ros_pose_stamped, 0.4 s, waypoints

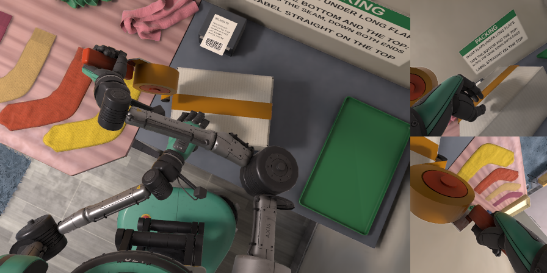R 566 101 380, 99 -1 -17, -13 59 -80, 0, tips 37 73 98, 16 37 86, 5 30 77, -8 25 74, -19 25 79. L 416 -102 169, 43 -23 -87, -81 32 -49, 13, tips 15 -33 124, 21 -60 125, 4 -60 125, -13 -61 122, -27 -63 109. Base. Camera 269 -131 1199, 12 2 -99, 8 -100 -1
right_pose: {position: {x: 0.5662, y: 0.1010, z: 0.3796}, orientation: {x: -0.344, y: 0.684, z: -0.297, w: 0.571}}
right_gripper: {position: 0.0000}
right_thumb: {thumb_x: 0.0370, thumb_y: 0.0727, thumb_z: 0.0984}
right_index: {index_x: 0.0158, index_y: 0.0373, index_z: 0.0859}
right_middle: {middle_x: 0.0055, middle_y: 0.0303, middle_z: 0.0765}
right_ring: {ring_x: -0.0076, ring_y: 0.0251, ring_z: 0.0739}
right_little: {little_x: -0.0186, little_y: 0.0254, little_z: 0.0789}
left_pose: {position: {x: 0.4164, y: -0.1024, z: 0.1687}, orientation: {x: -0.538, y: 0.804, z: -0.225, w: 0.119}}
left_gripper: {position: 0.0125}
left_thumb: {thumb_x: 0.0147, thumb_y: -0.0325, thumb_z: 0.1245}
left_index: {index_x: 0.0210, index_y: -0.0598, index_z: 0.1250}
left_middle: {middle_x: 0.0041, middle_y: -0.0602, middle_z: 0.1250}
left_ring: {ring_x: -0.0126, ring_y: -0.0608, ring_z: 0.1219}
left_little: {little_x: -0.0274, little_y: -0.0630, little_z: 0.1092}
base: {forward: 0.0000, left: 0.0000, turn_left: 0.000}

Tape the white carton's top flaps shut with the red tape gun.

right_pose: {position: {x: 0.5680, y: -0.0030, z: 0.3926}, orientation: {x: -0.305, y: 0.703, z: -0.252, w: 0.590}}
right_thumb: {thumb_x: 0.0312, thumb_y: 0.0848, thumb_z: 0.0862}
right_index: {index_x: 0.0139, index_y: 0.0372, index_z: 0.0829}
right_middle: {middle_x: 0.0054, middle_y: 0.0309, middle_z: 0.0739}
right_ring: {ring_x: -0.0082, ring_y: 0.0259, ring_z: 0.0696}
right_little: {little_x: -0.0171, little_y: 0.0244, little_z: 0.0766}
left_pose: {position: {x: 0.4160, y: -0.1029, z: 0.1685}, orientation: {x: -0.538, y: 0.803, z: -0.224, w: 0.120}}
left_thumb: {thumb_x: 0.0149, thumb_y: -0.0327, thumb_z: 0.1244}
left_index: {index_x: 0.0210, index_y: -0.0599, index_z: 0.1258}
left_middle: {middle_x: 0.0043, middle_y: -0.0603, middle_z: 0.1257}
left_ring: {ring_x: -0.0128, ring_y: -0.0614, ring_z: 0.1219}
left_little: {little_x: -0.0274, little_y: -0.0633, little_z: 0.1093}
base: {forward: 0.0001, left: -0.0001, turn_left: 0.000}
